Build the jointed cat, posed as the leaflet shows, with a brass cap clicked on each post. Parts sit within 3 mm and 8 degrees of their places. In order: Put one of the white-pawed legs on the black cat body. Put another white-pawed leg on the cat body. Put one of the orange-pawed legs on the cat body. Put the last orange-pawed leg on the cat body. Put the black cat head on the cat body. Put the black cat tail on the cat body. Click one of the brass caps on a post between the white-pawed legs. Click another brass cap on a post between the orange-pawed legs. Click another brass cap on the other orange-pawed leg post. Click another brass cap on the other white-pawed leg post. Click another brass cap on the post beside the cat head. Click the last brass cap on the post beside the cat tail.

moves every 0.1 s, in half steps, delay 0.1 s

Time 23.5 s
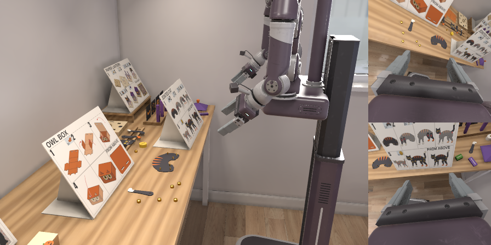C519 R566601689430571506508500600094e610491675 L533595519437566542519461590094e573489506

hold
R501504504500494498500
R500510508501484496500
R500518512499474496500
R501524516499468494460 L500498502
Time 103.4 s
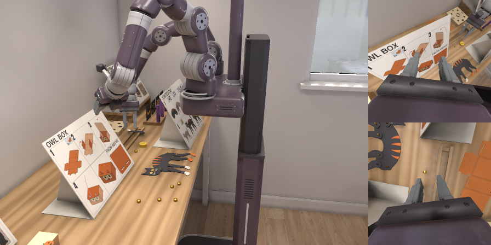C519 R435643629506593463401500484036e474534647 L429588530456567560580500559050e482490520

R501510551504462501500
R499510551504462501500e476514519 Le502500501
R500510553504462501500e471508521 Le502502501
R500510553504462501500e469506521 Le502502501
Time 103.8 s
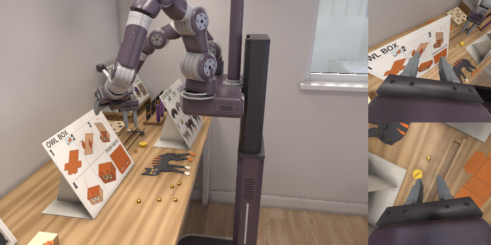C519 R435645640515593467410499457036e470537651 L429588530456567559580500559050e482490520

R498510552504462501500e472506520 Le502502501
R499512551504462501500e474506518 Le502502501
R498512552503462503500e476506519 Le502502501
R498510552503462503500e478506520 Le502502501
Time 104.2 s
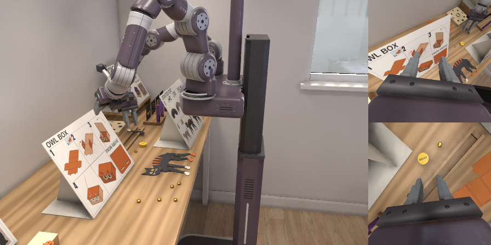C519 R435648651523594474425500434036e464539656 L429588530456567560580500559050e482490520

R498510552503462503500e483510517
R498510552503462503500e485510518 Le502500501
R498512552503462503500e488514517
R498512552503462503500e492516516
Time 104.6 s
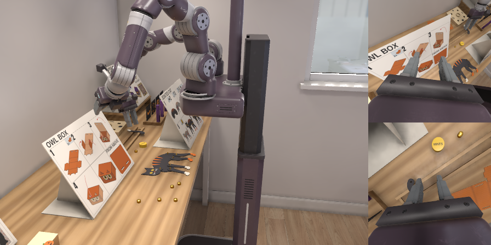C519 R434650662527595482447499415036e460541660 L429588530456567559580500559050e483490520

R498512552503462503500
R496512552503462503500
R494514553502462505500
R494514551502464505500
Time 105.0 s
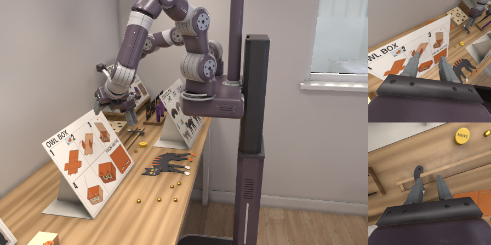C519 R433653673529595491472500404036e459545664 L429588530456567560580500559050e483491520

R497518539501470503500
R499522527501478503500
R499516515501488503500
hold
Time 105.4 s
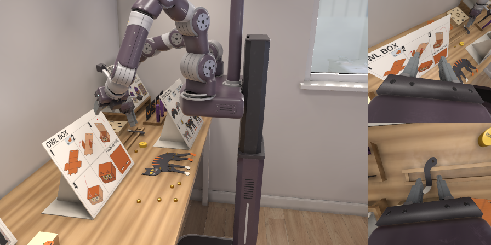C519 R432657681528596498494500400036e459550667 L429588530456567559580500559050e483491520

hold
hold
R502498501
R504500501
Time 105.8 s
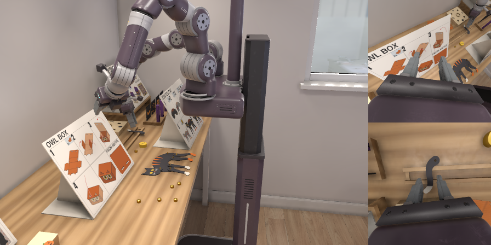C519 R432658682528596499496500400036e459550667 L429588530456567560580500559050e483491520

R511512500500502500500
R519522500
R521524501500502500500
R517520500
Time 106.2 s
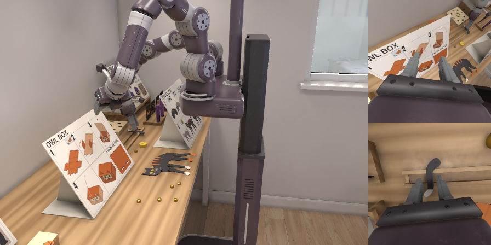C519 R434661682528596499495500400036e460552667 L429588530456567560580500559050e483491520

R511516500
R504510499500500500490
R502506501
R502504501
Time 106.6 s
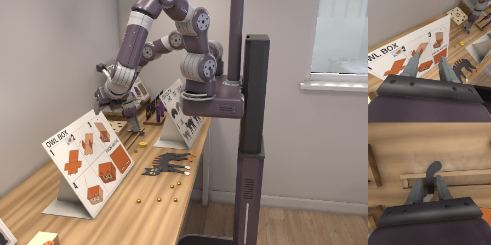C519 R436665682528596498494500400026e460554667 L429588530456567559580500559050e483491520

R502504501
R502504501
hold
R502502501
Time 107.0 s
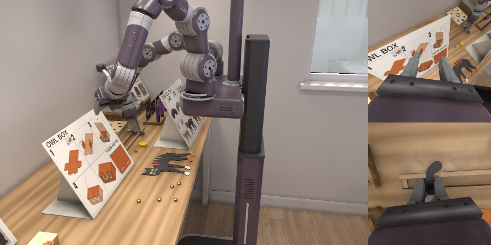C519 R436666682528596498495500400026e460555667 L429588530456567560580500559050e483491520

R502500501499500502474
hold
hold
hold
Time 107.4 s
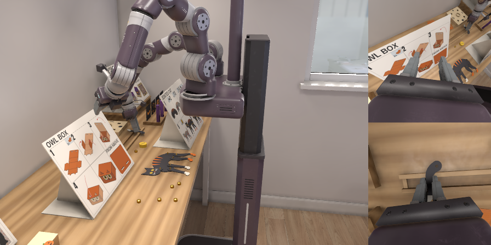C519 R436666682527596498495500400017e460555668 L429588530456567560580500559050e483491520

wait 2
R503476499
R502454494
R501448468
R500458436501500498500
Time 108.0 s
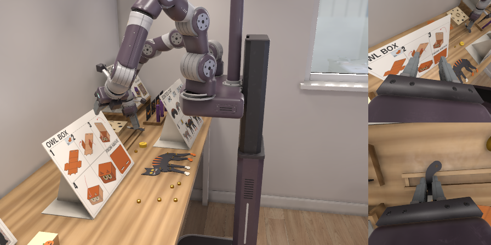C519 R436660681527596498494500400017e460551667 L429588530456567559580500559050e483491520

R501476409
R504492395
R511500391
R521502393498498499500
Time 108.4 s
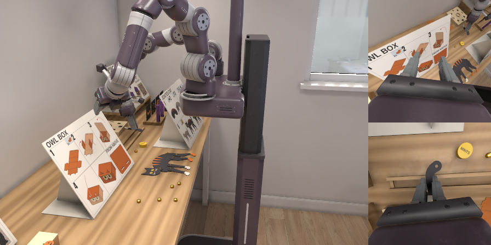C519 R436656662528596500495501400017e459543656 L429588530456567560580500559050e483491520

R535502398
R548504402
R562504410
R574504418498498499500
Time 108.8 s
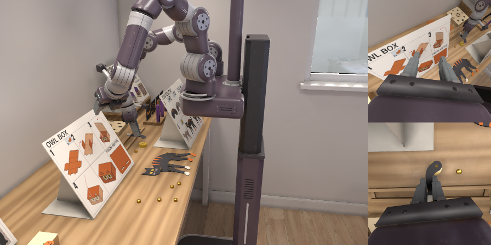C519 R443657641527596500496501400017e459540642 L429588530456567560580500559050e483491520

R584504430
R591506437
R594508445
R589514453498500499500
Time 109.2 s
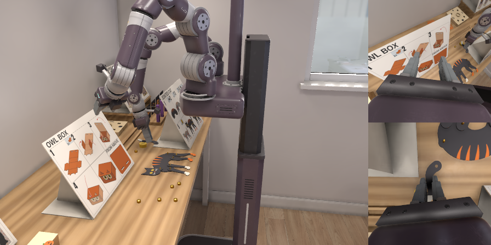C519 R461658626527596500497501400017e464536631 L429588529456567560580500559050e483491520

R564524470
R535530485
R515522495498500499500
hold
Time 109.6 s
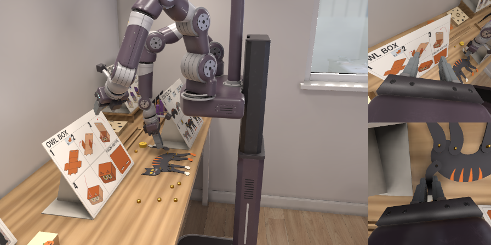C519 R472663620528596500497501400017e467538623 L429588529456567560580500559050e483491521

hold
hold
R506502500
R507508498
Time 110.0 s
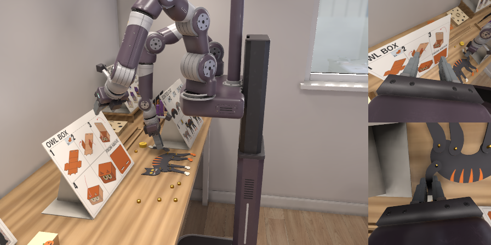C519 R472664620528596500497500400017e467539623 L429588530456567560580500559050e483491521

R505510498
R503508499
R502506501
R501506503
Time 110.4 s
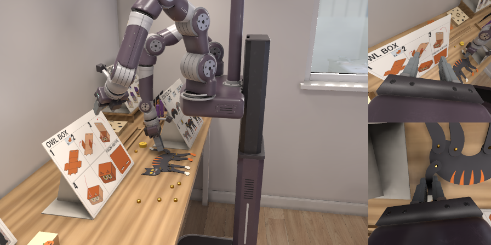C519 R473666619528596500497500400017e467541622 L429588529456567560580500559050e483491520

R503506503
R502506501
R502506501
R502504501
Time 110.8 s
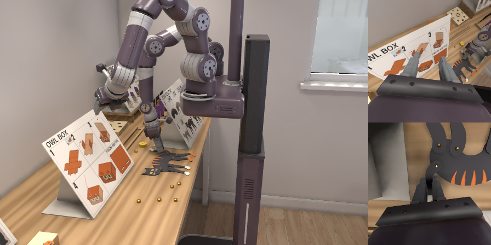C519 R473668619528596500497500400017e467543622 L429588529456567560580500559050e483491520

hold
hold
hold
R501498503500500500510
R502498501500500500508
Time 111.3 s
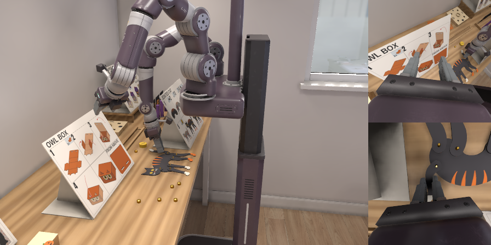C519 R473668619528596500497500400017e467543622 L429588530456567560580500559050e483491521

R502500501
hold
R501488503
R504466501
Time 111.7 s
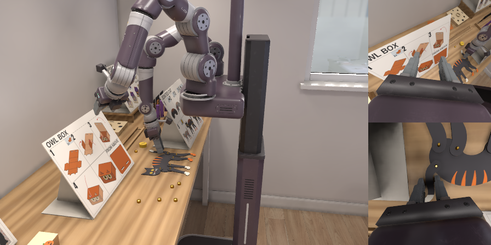C519 R473668619528596500497500400027e467543622 L429588529456567560580500559050e483491520

R499448485
R495442456
R491446431500500500508
R488454415
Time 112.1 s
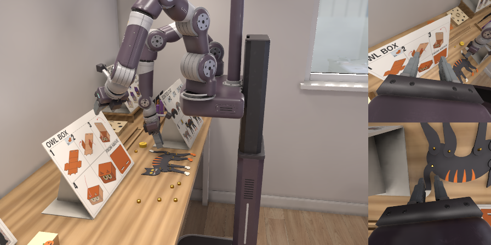C519 R472659615527596500497500400025e469535620 L429588530456567560580500559050e483491520

R489470419
R491484437
R495494462
R497498484
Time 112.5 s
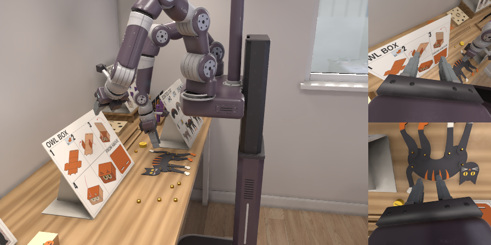C519 R469652600527596500497501400033e473530610 L429588529456567560580500559050e483491521

hold
hold
hold
B499502500
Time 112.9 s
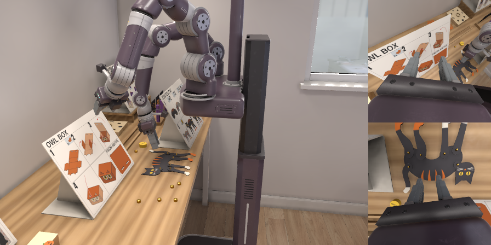C519 R468652597528596500497501400033e473531609 L429588530456567560580500559050e483491521

B494509500
B487519500
R506498496 B480530500
B474539500
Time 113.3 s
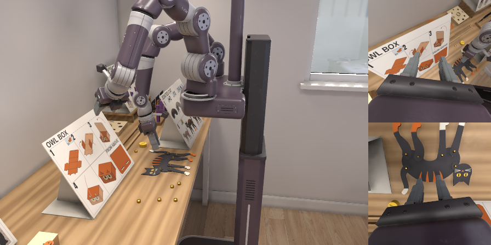C519 R470652594528596499497500400033e475531604 L431588527456568559580500559050e485491516

B469546500
B466551500
B464555499
B463556499
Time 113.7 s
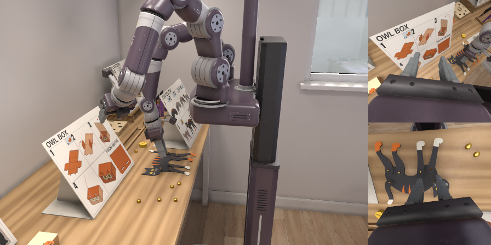C519 R479652573527596500497500400033e484531584 L440588505456567560580500559050e493491496

B463555500
B466551500
B469547500
B473540500
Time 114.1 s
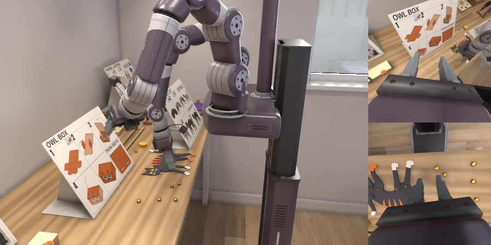C519 R490652547527596500497501400033e494531559 L451588479456567560581500559050e504491471

B478532500
B485522500
B493511500
hold
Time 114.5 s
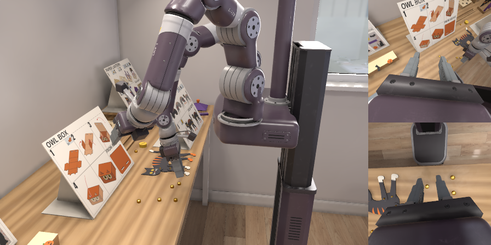C519 R497652532527596500497501400033e501531544 L458588464456567560581500559050e511490456

hold
hold
hold
hold
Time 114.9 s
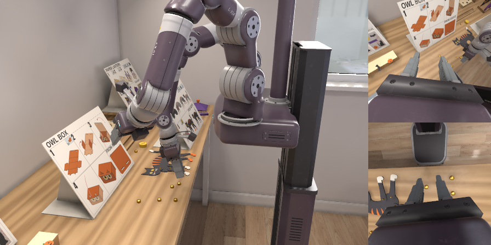C519 R497652532528596499497500400033e501531543 L457588465456567559581500559050e511491455

hold
hold
hold
R503498499499512497500
